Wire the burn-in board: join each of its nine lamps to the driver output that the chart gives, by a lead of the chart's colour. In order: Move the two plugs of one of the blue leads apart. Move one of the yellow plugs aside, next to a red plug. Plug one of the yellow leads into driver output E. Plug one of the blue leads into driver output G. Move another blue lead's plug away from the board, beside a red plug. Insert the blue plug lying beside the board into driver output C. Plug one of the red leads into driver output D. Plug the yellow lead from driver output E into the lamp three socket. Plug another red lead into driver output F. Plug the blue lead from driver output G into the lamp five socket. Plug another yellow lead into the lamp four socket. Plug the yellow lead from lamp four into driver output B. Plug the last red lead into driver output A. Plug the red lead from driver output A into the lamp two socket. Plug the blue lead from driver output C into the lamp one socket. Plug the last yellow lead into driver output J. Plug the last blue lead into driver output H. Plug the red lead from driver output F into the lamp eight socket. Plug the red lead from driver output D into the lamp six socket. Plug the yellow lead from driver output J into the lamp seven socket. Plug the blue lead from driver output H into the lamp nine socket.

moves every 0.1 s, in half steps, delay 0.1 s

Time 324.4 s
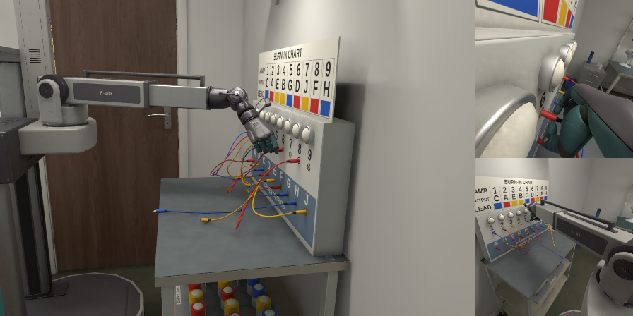C513 R533562532546588509519500402002t517532604i518562604m506536585r491531577l482532569e477518558

Rt500503500m500500501
Rt500499500i500496499
Rt501505496i501493496m500499499r500499498l501500499
Rt502514491i503486491m500498496r500499496l501499497
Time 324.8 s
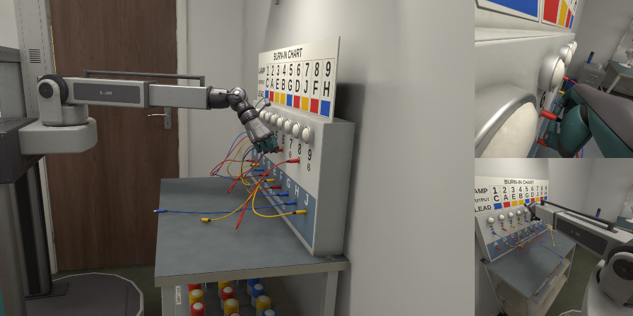C513 R533562532546588509519500402000t517534605i519558604m506536587r491532578l482532570e477518558

Rt503521486i504482486m500498496l502499496
Rt502519488m500498496r500499496l502499496
Rt503521487i505481485m500498496r500499496l502500496
Rm500498496r500499496l501499496
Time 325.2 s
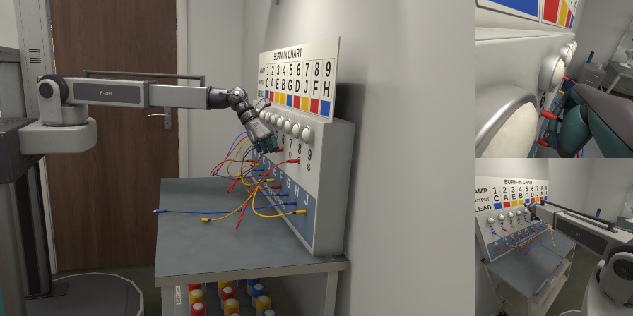C513 R534562532546588509519500402000t518536603i519556603m506534583r492531575l483531566e477518558

Rm500499496r500499496l501499496
R502500502t503521486m500499496r500499496l500499496
R506500502m500499496r500499496
R510500502m500499496r500499496
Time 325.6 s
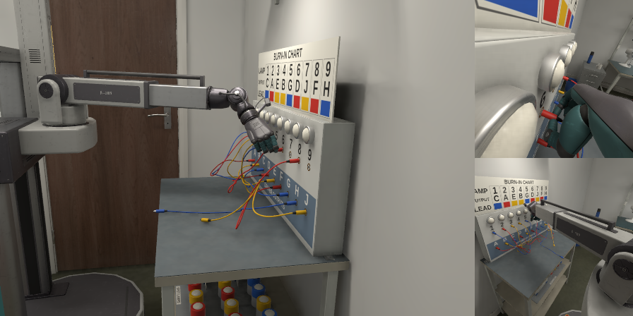C513 R533562532546588509519500402000t518537604i519557603m507533578r492529570l484530561e477518558

R512500502m500499496r500499496l501501499
R514502504
R516502506m500500497r500500496l500501499
R518502505
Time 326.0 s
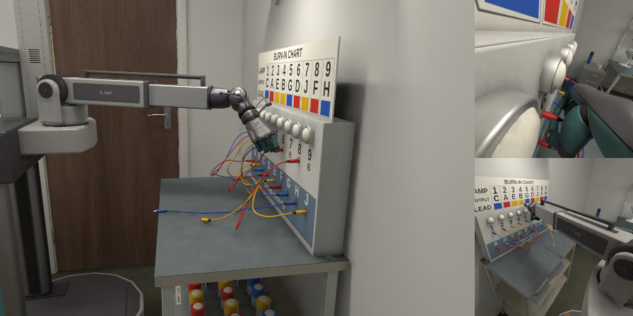C513 R534562531546588509519500402000t516537604i519557603m507531573r492528567l484530558e478518558

R520502507
R522504507t505520486m500501498r500501497l501500500
hold
hold
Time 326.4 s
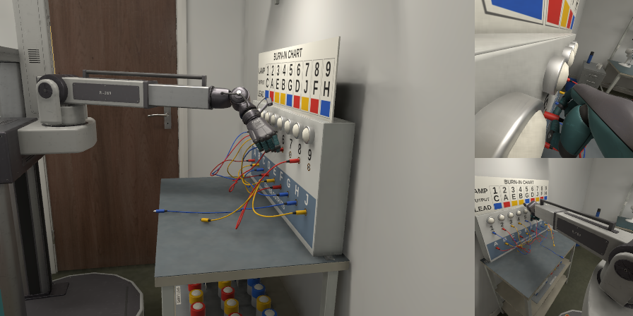C513 R535562532546588509518500402000t514538603i519557603m507532571r492528565l483531557e480519558

hold
R510504504t504510494i503489493r500500499
R504504502t500499500i500499500r500500501l500500501
Ri500501500r500500501l500500501
Rt500499500r500500499l500500501
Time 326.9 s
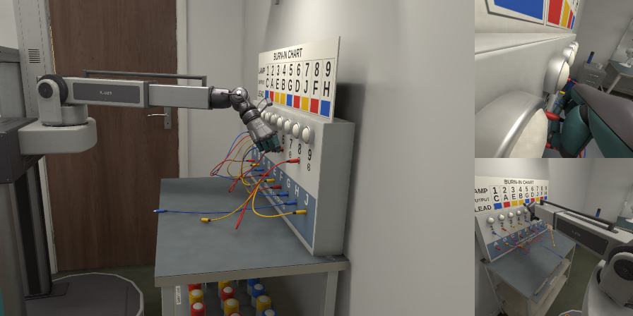C513 R535562532546588509519500402000t513537603i519559604m507532570r493529565l483531557e479519558

R504502502t500499500r500500499l500500499
Rt500498500i500500499
Rt500495500i499504500m500500501r500500501l500500501
Rt502491502i499508501m500500506r499501505l500501505
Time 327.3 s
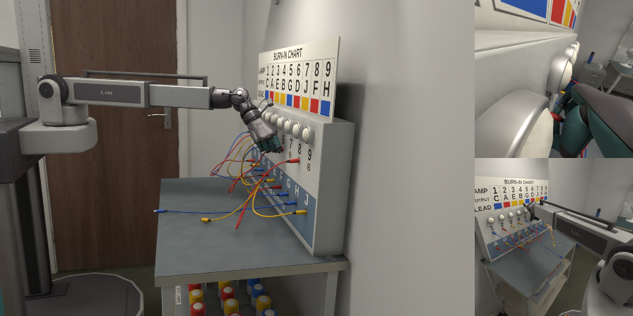C513 R536562532546588509519500402000t513535603i519560604m507532570r493529564l483531556e480519558

Rt504493502m500502511r499501506l500500505
R500500498t504498501i500503501m500501508l500501509
Rm500501504r500500506l500500505
Rt501501499i500499500m500501503r500500505l500500506
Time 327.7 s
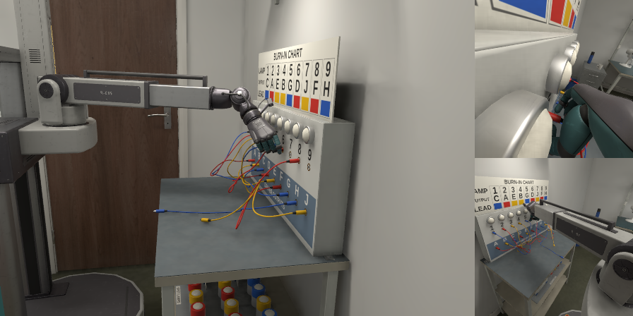C513 R536562532546588509519500402007t517528605i518567605m507533579r492530571l483531563e480518558

Rm499503507r500501504l500500505
hold
R492494498m500501503r499501502
R474486495m500501503l500501502
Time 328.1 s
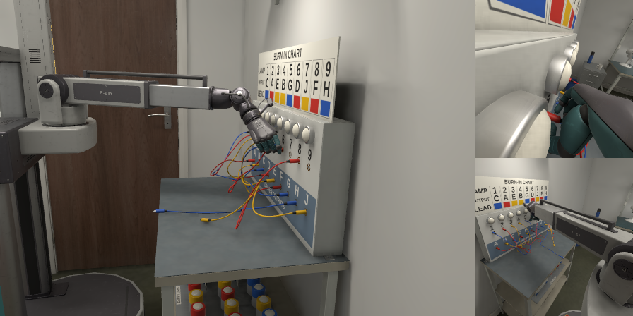C513 R536562532546588509519500402008t517529604i518567605m506536585r492531576l482531568e479518558

R456472493
R446454494500498500500m500501501
R452432495500494500500l500501501
R468412501500492500500
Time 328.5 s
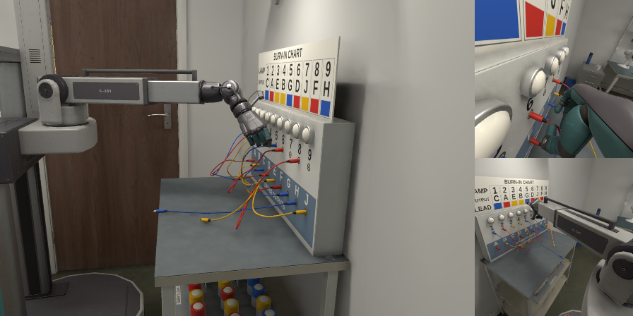C513 R526554531546588509520500402008t517529604i518567605m506536587r491531578l482531570e471513557

R484400510500488500500
R495396522502482500500
R487428538502474500500
R468484557500466500500
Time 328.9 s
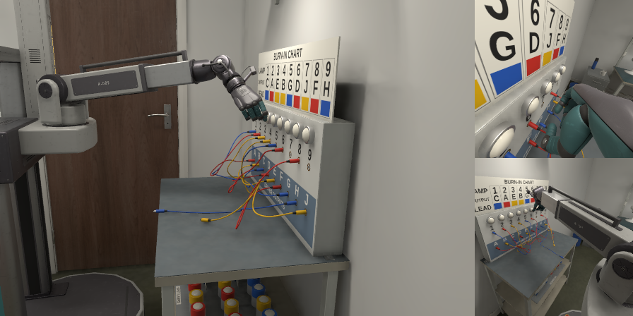C513 R522533534545588515531500405008t517529604i518567605m506537586r491531578l481532570e465496557

R454534567498462500500
R452562567500464500500
R456576561500468502500
R460578557500470502500
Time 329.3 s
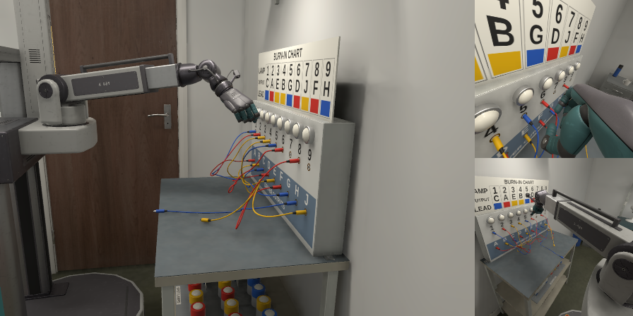C513 R513541548540588525554500416008t517529604i518567605m506537586r491531578l481532570e452499561

R463572551500472502500
R469562543502478500500
R479544529502484500500
R490520514
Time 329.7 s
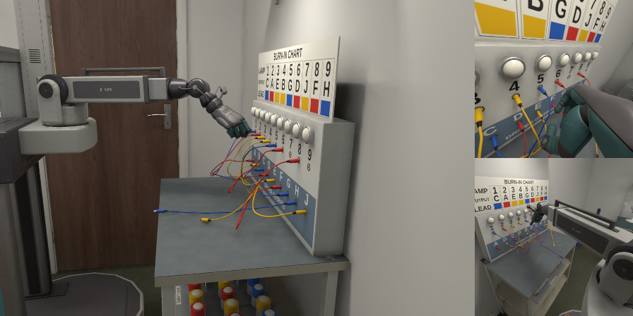C513 R505555558535588532568500427008t517529604i518567605m506537586r491531578l481532570e443512564

hold
hold
hold
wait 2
B500497500
